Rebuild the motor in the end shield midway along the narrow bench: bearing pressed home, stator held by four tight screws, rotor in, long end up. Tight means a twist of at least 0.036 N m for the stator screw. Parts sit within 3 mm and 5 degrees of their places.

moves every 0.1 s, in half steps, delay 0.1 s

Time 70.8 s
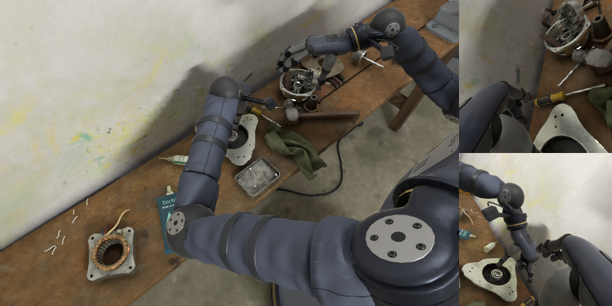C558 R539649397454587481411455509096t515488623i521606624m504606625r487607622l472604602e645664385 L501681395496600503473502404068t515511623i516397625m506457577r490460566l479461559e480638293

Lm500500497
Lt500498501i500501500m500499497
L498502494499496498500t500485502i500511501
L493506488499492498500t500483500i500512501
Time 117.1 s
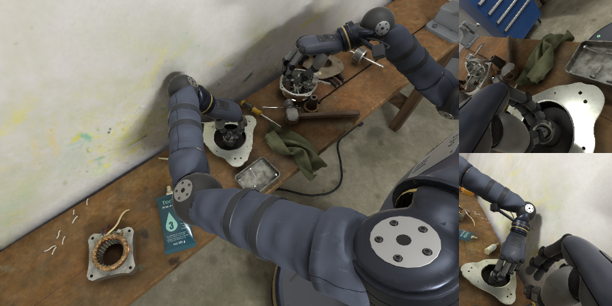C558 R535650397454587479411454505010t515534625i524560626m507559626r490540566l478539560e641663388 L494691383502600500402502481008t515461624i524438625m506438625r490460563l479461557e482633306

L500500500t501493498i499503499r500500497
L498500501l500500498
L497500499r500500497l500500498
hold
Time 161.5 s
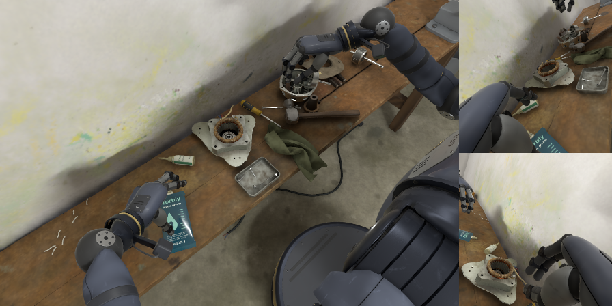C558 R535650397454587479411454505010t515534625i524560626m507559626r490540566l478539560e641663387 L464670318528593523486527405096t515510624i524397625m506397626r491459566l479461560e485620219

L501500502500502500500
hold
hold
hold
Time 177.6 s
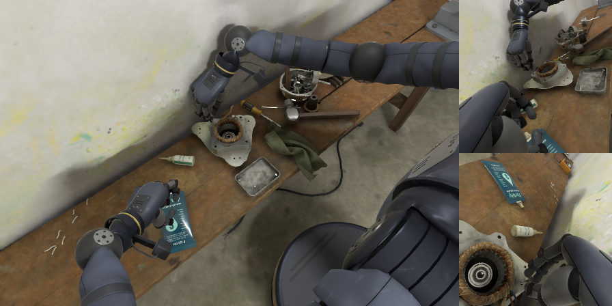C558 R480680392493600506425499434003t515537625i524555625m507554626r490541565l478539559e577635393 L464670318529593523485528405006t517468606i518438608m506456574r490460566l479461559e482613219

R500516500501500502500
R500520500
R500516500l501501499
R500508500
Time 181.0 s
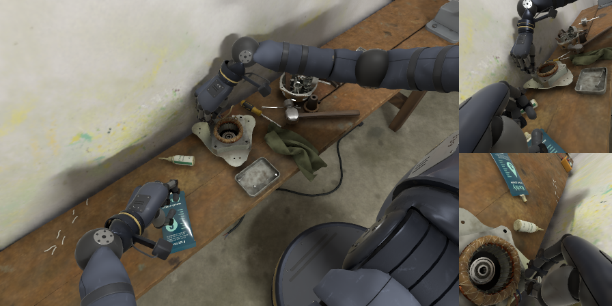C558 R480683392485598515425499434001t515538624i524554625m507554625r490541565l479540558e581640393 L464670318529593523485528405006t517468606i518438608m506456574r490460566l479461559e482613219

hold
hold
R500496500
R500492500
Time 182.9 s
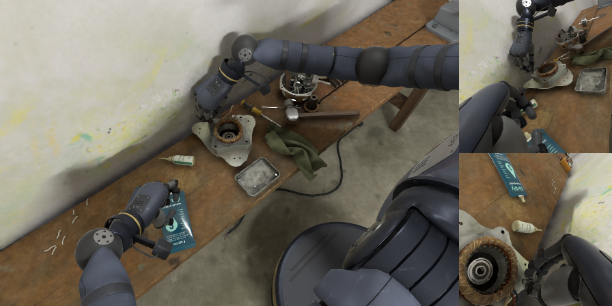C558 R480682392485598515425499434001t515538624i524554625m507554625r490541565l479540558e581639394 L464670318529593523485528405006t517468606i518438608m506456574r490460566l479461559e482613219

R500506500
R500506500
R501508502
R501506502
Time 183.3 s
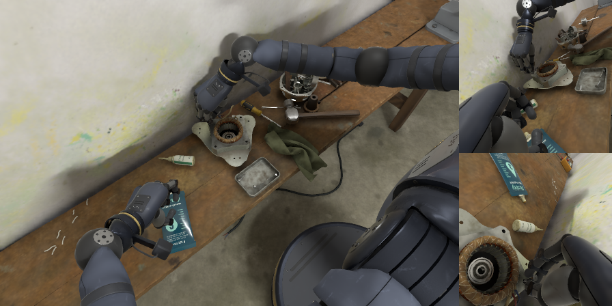C558 R480683392485598515425499434001t515538624i524554625m507554625r490541565l479540558e581639394 L464670318529593523485528405006t517468606i518438608m506456574r490460566l479461559e482613219

hold
hold
hold
Rt500499500i500501500m500501500
Rt500497500i500504500m500504500r500499501l500499501
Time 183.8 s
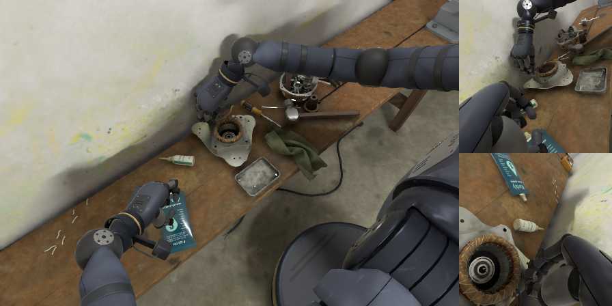C558 R480683392485598515425499434001t515538624i524555625m507554625r490541565l479540558e581639394 L464670318529593523485528405006t517468606i518438608m506456574r490460566l479461559e482613219

Rt500495500i500505500m500506500
Ri500505500l500500501
Rr500500501l500500501
hold
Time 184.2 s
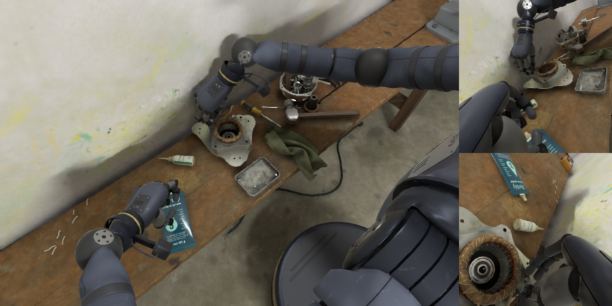C558 R480683392485598515425499434011t515534624i524560625m507560625r490540566l478539560e581639394 L464670318529593523485528405006t517468606i518438608m506456574r490460566l479461559e482613219

hold
hold
R500482500t500501500m499499500
R503462497500498500500t500506499i499498500m499497499r500500498l500500499 L500502500
R517456478499490498500t500501500i500501500m500499500r500500499l501500500
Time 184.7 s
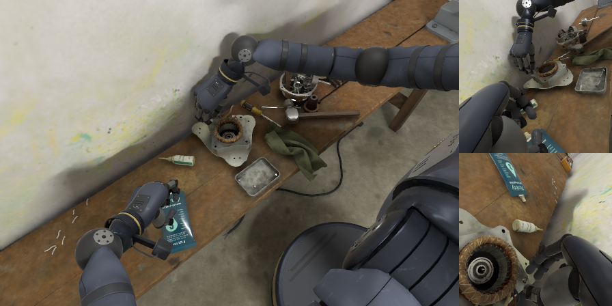C558 R480680392485598515425499434009t515535624i524560625m506559625r490540566l478539560e581638395 L464670318529593523485528405006t517468606i518438608m506456574r490460566l479461559e482613219

R530464454496480495500t500504499i499498500m500498499r500500499l501500499
R539482440495472493500t500499501i500498501m500500501r500500501l500500501
R543494432494466492500t500502500i500499500m500499500l500501500
R545500426493466490500t501505499i500498499m500497499r500501498l500501498
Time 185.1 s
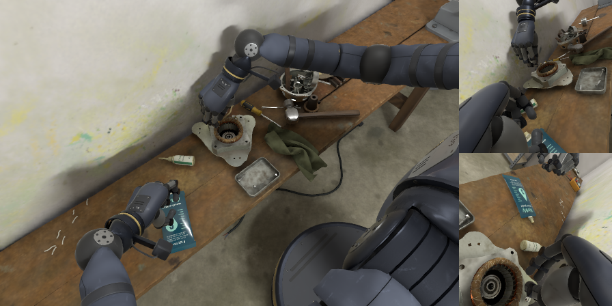C558 R488675380487599510439500421006t515537624i523559626m506558625r490540566l479539560e583640396 L464670318529593523485528405006t517468606i518438608m506456574r490460566l479461559e482613219

R545502426492466491500t500499500i500499500m501500500r500500501l501500500
R547502428492466492500m500501500r500500501l500499501
R547500428494466492500m500502501
R545502428494466492500
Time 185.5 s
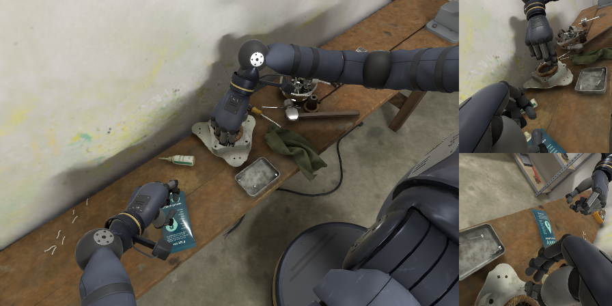C558 R498675364491600503461499408006t515537624i524558626m506557625r490540566l479539560e585643394 L464670318529593523485528405006t517468606i518438608m506456574r490460566l479461559e482613219

R545502426493466490500
R545504426493466490500
R543512432494468492500
R533538449495476493500
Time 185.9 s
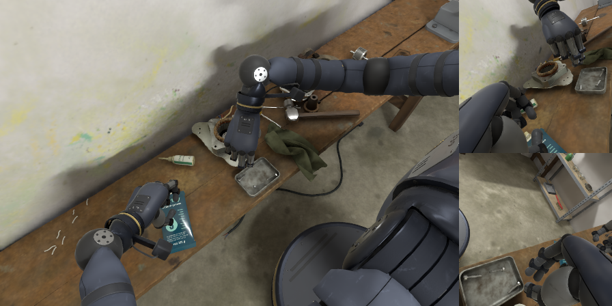C558 R507676349497600497485497401007t515536624i523558626m506558625r490540566l478539560e584645390 L464670318529593523485528405006t517468606i518438608m506456574r490460566l479461559e482613219

R520564470496486495500
R510566487
R503548497500498500500
R500526500
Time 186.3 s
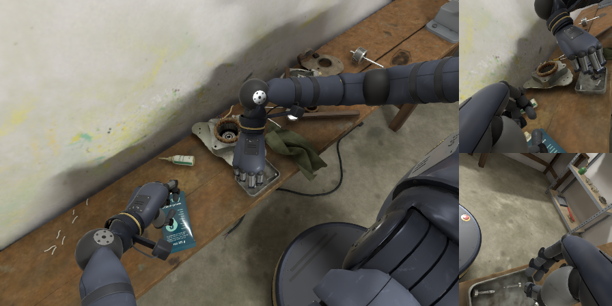C558 R510689344500600496491496400007t515536624i523558626m506558625r490540566l478539560e585649387 L464670318529593523485528405006t517468606i518438608m506456574r490460566l479461559e482613219

hold
hold
hold
R500510500
R500522500
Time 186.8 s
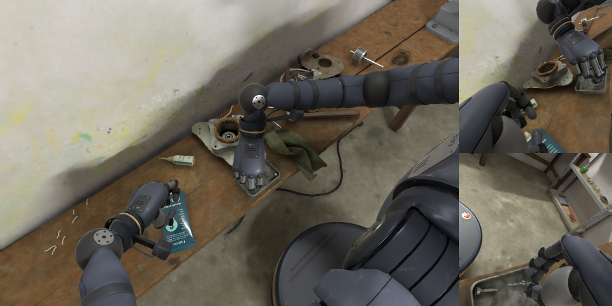C558 R510691345500600496491496400007t515536624i523558626m506558625r490540566l478539560e585650386 L464670318529593523485528405006t517468606i518438608m506456574r490460566l479461559e482613219

R500524500
R500518500
R500514500
R499512503
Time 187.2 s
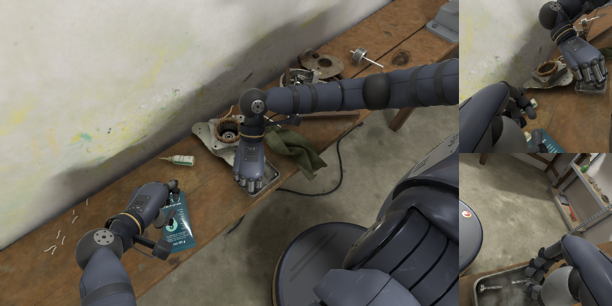C558 R510695345500600496491496400007t515536624i523558626m506558625r490540566l478539560e585651385 L464670318529593523485528405006t517468606i518438608m506456574r490460566l479461559e482613219

R499508503
hold
hold
R501500506500512500500
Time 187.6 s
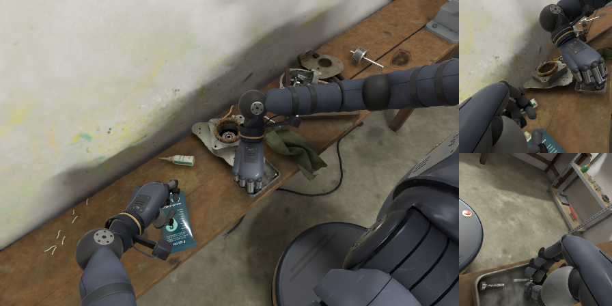C558 R510696345499600496491496400006t515536624i523558626m506558625r490540566l478539560e585651385 L464670318529593523485528405006t517468606i518438608m506456574r490460566l479461559e482613219

R499500513500526500500
R500500515500532500500e530510515
R500500515500534500500
R499500518500534500500
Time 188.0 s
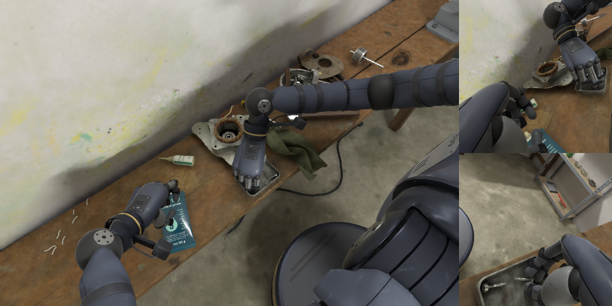C558 R510696348499600496470496405007t515536624i523558626m506558625r490540566l478539560e591653387 L464670318529593523485528405006t517468606i518438608m506456574r490460566l479461559e482613219

R498500516500534500500
R500500515500534500500
R500500515500534500500
R501500517500534500500
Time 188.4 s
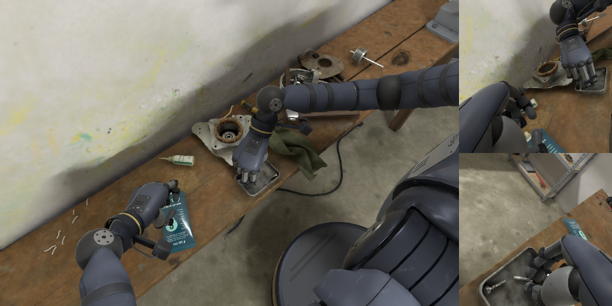C558 R509696351498600496447496415007t515536624i523558626m506558625r490540566l478539560e598656389 L464670318529593523485528405006t517468606i518438608m506456574r490460566l479461559e482613219

R500498515501532502500
R498488512501522502500
R501476506500514500500
R500466504
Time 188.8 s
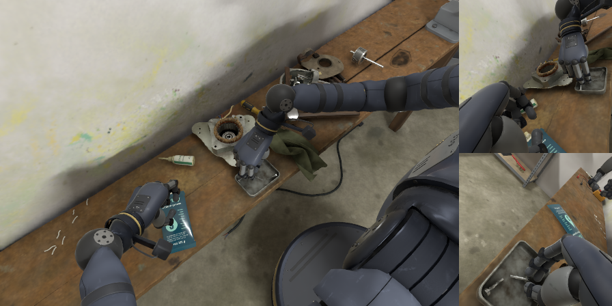C558 R509693354497600497433495426007t515536624i523558626m506558625r490540566l478539560e601657389 L464670318529593523485528405006t517468606i518438608m506456574r490460566l479461559e482613219

R501468502
R500480500
hold
hold
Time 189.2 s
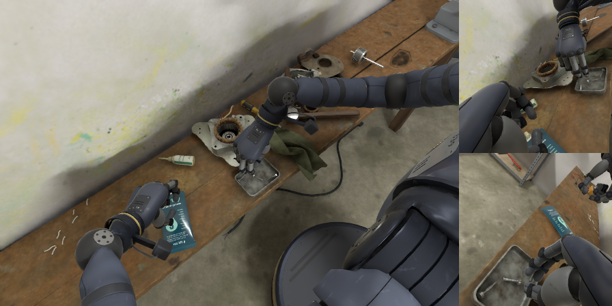C558 R509689354497600497432496427007t515536624i523558626m506558625r490540566l478539560e601656390 L464670318529593523485528405006t517468606i518438608m506456574r490460566l479461559e482613219

hold
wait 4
R500482500t500494500i500506500m500506500 Lt500499500
R500462500497502499500 L503500501499500503500t500497499i500503499m500500499r500500499l500500499
R499448507491506495500 L520504511498502505500t500497500i500503500m500501500r500500501l500501500
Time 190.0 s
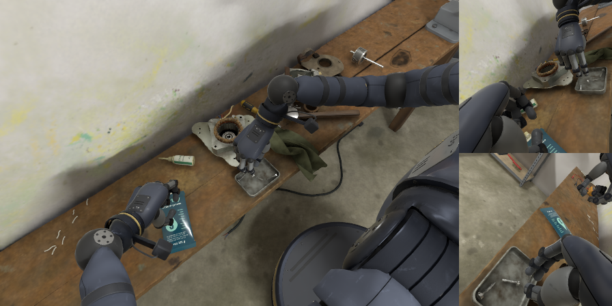C558 R509685354497600496432495427015t515532624i523562626m506562625r490540566l478539560e600655391 L464670318528593522485527405005t517468606i518438608m506456574r490460566l479461559e482613219

R498446512485510491500 L541510526499506509500t500499500i500501500r499500500
R496454517481514486500 L561514541500508515500t500497499i500503499m500500498r500500498l500500499
R495468519478516483500 L575518548500508520500t500500501i499500500m500499500r500500501l500499500
R498476520476518484500 L581520552500510520500t500500499i500502499m500499500r500500499l500499500
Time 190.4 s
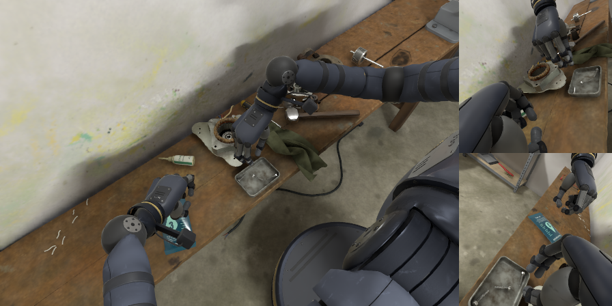C558 R509676357505598483425493435018t515530624i524563626m506564625r490540566l478539560e597653393 L475674326519596520477524406001t517465605i518441607m506457572r490460565l479461559e481616221

R498478520476518484500 L584522553498510520500t500499501i500501501m500500502r500500501l500500501
R496480521475518482500 L580526555497510519500t500499500i500501500m500500501
R495480519475518482500 L578532556494510518500t500497499i500503499m500500497r500499498l500500498
R496480521476518484500 L574540555490510513500t500501500i500501500m499500500r500500501l501500500
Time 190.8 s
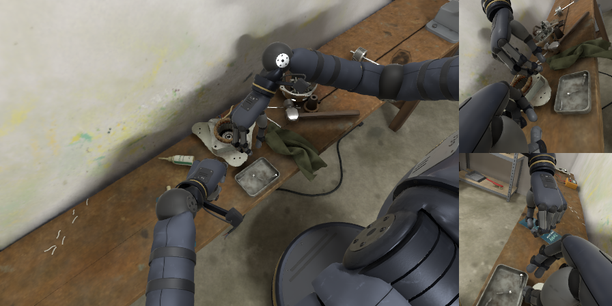C558 R508671360514592464416492447018t515530624i524564626m506564625r490540566l478539560e596652393 L492680337507598516467517407000t517464606i518442607m507456573r490460565l478461559e481628229

R498480520476518484500 L569544555487510510500t500499499i500503499m500500499r500500499l501500499
R498480520476518484500 L564548553484510509500t500501501i500500501m500500502r500500501l500500501
R497480519476516484500 L559548551484508509500t500498499i500502499m500500499r500500499l500500499
R498480520476516484500 L546540541487506506500t500500501i500499501m500500502r500500501l500500501
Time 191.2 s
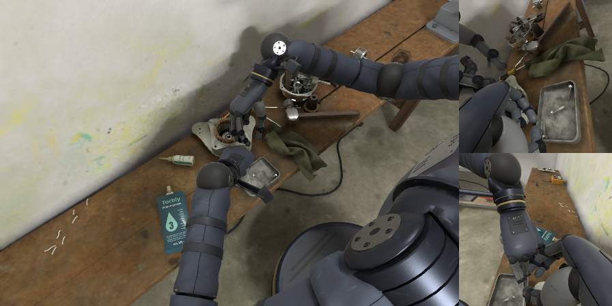C558 R508666364518582446409494460018t515530624i524564626m506564625r490540566l478539560e596651394 L506690349501600505460505408000t517464606i519443607m506457573r490460565l479461559e483644247

R498480520476518484500 L534530529491506504500
R497482519475518482500 L517516514
R498484516478516483500 L506504504
R499488509487510490500
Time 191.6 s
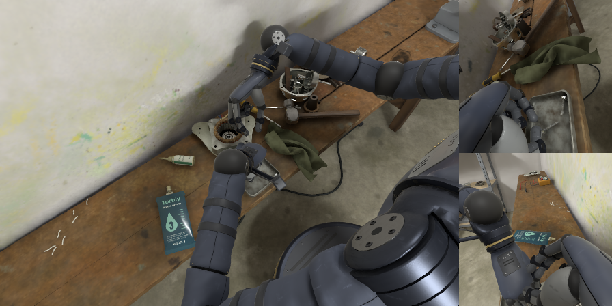C558 R507662367520568430404499472018t515530624i524564626m506564625r490540566l478539560e595651394 L510694353500600500458500409000t517464606i519443608m506457575r490460566l479461559e485648253

hold
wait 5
R501500502
hold
R500500500
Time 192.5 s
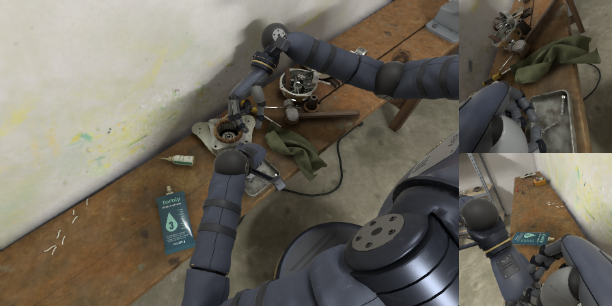C558 R508661368519567428403500474018t515530624i524564626m506564625r490540566l478539560e596651394 L510694352500600501458500409000t517464606i519443608m506457575r490460566l479461559e485648253

hold
L502500499
L511506495
L518516490
L515520494
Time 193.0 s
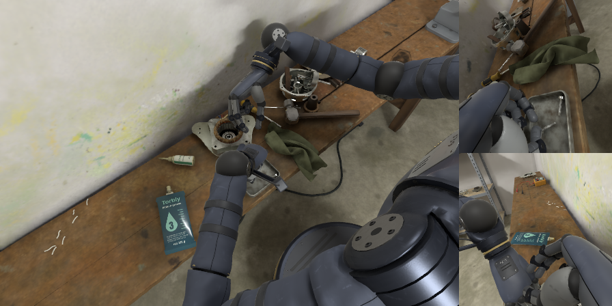C558 R507661368519567428403500474018t515530624i524564626m506564625r490540566l478539560e596651394 L512696351500600501458500409000t517464606i519443608m506457575r490460566l479461559e486649252

L507522497
L502522499
L500522500
L500514500
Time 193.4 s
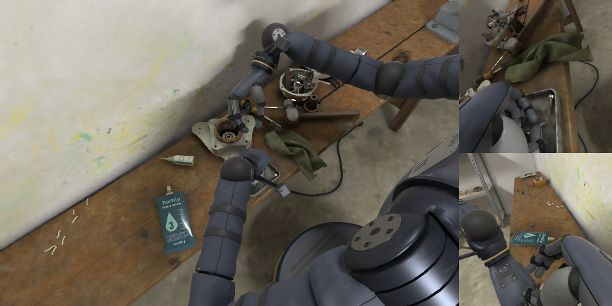C558 R507661368519567428403500474018t515530624i524564626m506564625r490540566l478539560e596651394 L513700351500600500458500409000t517464606i519443608m506457575r490460566l479461559e487650252

hold
hold
Lt500495500i500505500
hold
hold
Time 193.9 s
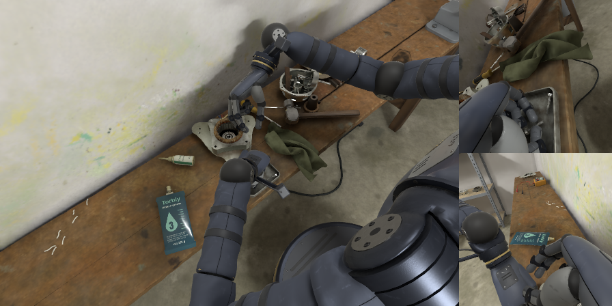C558 R507661368519567428403500474018t515530624i524564626m506564625r490540566l478539560e596651394 L513701351500600501458501409000t517462606i519445608m506457575r490460566l479461559e488651252

Lt500501500i500501500
Lt501498498i501502498m500500498r500500499l500500499
Lt501497498i501503498m500500497r500500497l500500497
Lm500500497l501500497
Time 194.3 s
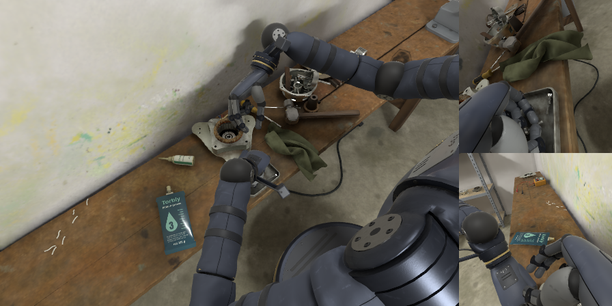C558 R507661368519567428403500474018t515530624i524564626m506564625r490540566l478539560e596651394 L513701351500600501458501409000t518461606i519446607m506457573r490460565l479461559e488651252

Lt500497498i500503499m500500497r500500497
Lm500500497r500500497l501499498
Lm500500497l500500498
Lm500500497r500500497l500500498
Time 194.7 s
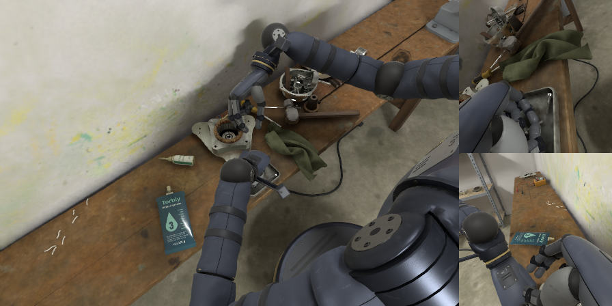C558 R508661368519567428403500474018t515530624i524564626m506564625r490540566l478539560e596651394 L513701351500600501458500409000t518460605i519446607m507456570r490460561l479460556e488651252

L500498500m500500497l500500498
L500490500
L498480501m500500497r500499498l500499498
L498470501
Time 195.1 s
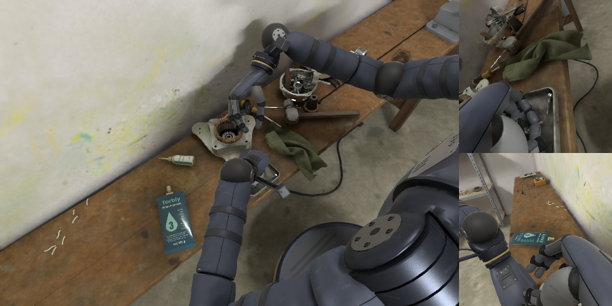C558 R507661368519567428403500474018t515530624i524564626m506564625r490540566l478539560e596651394 L513699351500600500458500409000t518460606i519446608m507456566r490460559l479460553e487650252

L500464500501502502500
L500460500504508505500m500499500r499498499l500499500
L500462500510516509500
L500468500514522512500
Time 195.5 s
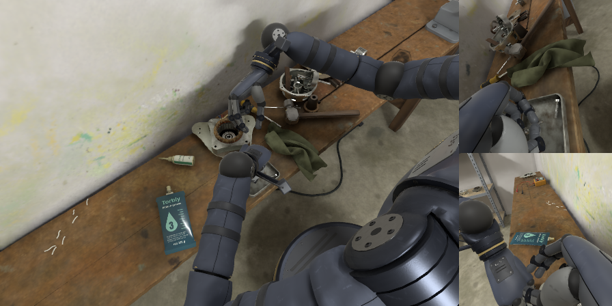C558 R507661368519567428403500474018t515530624i524564626m506564625r490540566l478539560e596651394 L513692351497600503454502411000t518460606i519446608m507456565r490458557l478459552e485647251

L498476501517524514500
L497482499519526514500
L497484499519526514500
L497484499517526514500
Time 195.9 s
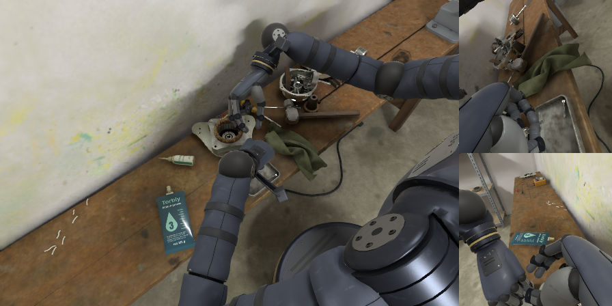C558 R507661368519567428403500474018t515530624i524564626m506564625r490540566l478539560e596651394 L512687351489598517438507422000t518460606i519446608m507455565r490458557l478459552e482644249

L497484499518526516500
L497484499520526516500
L497484499519526514500
L497484499517526514500
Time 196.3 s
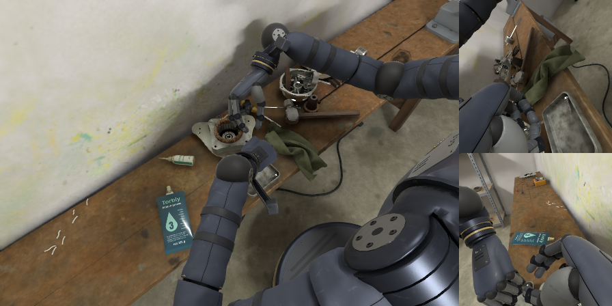C558 R507661368519567428403500474018t515530624i524564626m506564625r490540566l478539560e596651394 L511683352483593533423508437000t518460606i519446608m507455565r490458557l478459552e480640246

L496484500517526514500
L496486500517526514500
R501508491 L496486500520526516500
R501522471 L496486500520526516500
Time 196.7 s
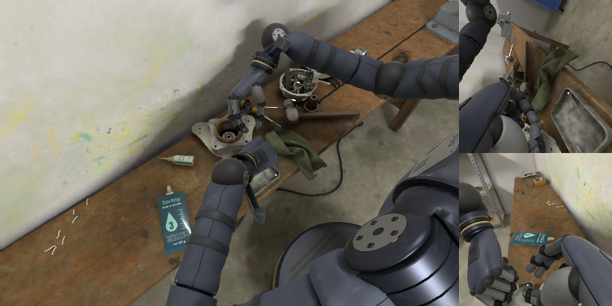C558 R507661368519567428403500474018t515530624i524564626m506564625r490540566l478539560e596651394 L510680353481585548412506454000t518460606i519446608m507455565r490458557l478459552e479636243

R502532458 L496484500517526514500
R501532456 L496484500517526514500
R501526467 L497488499514520512500
R501512482
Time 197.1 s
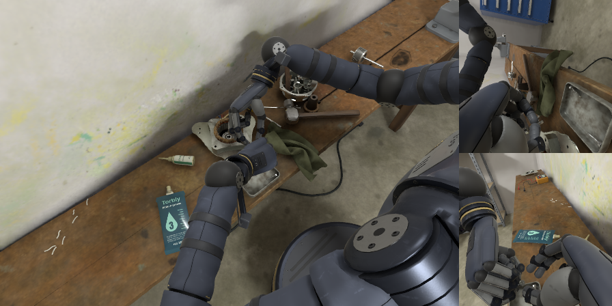C558 R508667359520567429403500474018t515530624i524564626m506564625r490540566l478539560e597655390 L509676353483576563404501472000t518460606i519446608m507455565r490458557l478459552e478633241

L500500500503502501500
hold
L500500500
R501502497505500502500
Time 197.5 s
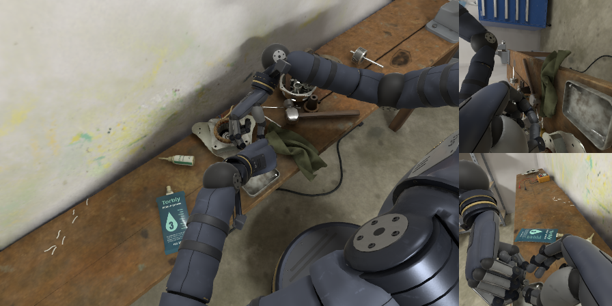C558 R508668358519567428403500474018t515530624i524564626m506564625r490540566l478539560e598655389 L509676353483574565403501474000t518460606i519446608m507455565r490458557l478459552e478633241

R506504489515502504500
R508506483516502506500 Lt500498500i501504498
R506510484511500504500
R502510490
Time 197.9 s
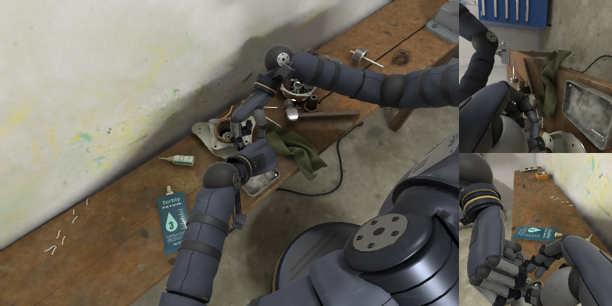C558 R509670356516574434403499475018t515530624i524564626m506564625r490540566l478539560e600657389 L509675353483574565403501474000t518461606i519447608m507455565r490458557l478459552e478633241

hold
Li500503498
Lt500499499i500502498m500500501r500500501
Lm500500502r500501502l501501501
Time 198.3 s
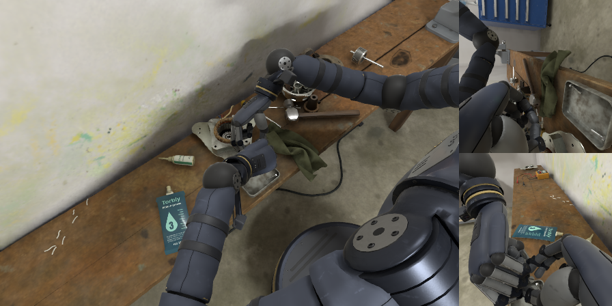C558 R509670355517574435403499475018t515530624i523563625m506564625r490540566l478539560e600657389 L509676353483574565403501474000t518461606i519447608m507455565r490458557l478459552e478633241

Rt500504500i500495500m500495500 Ll501501502
Lt500499500m500501502r500501502
Rt500504500i500494500m500495500
Rt500504501i500494500m500494500
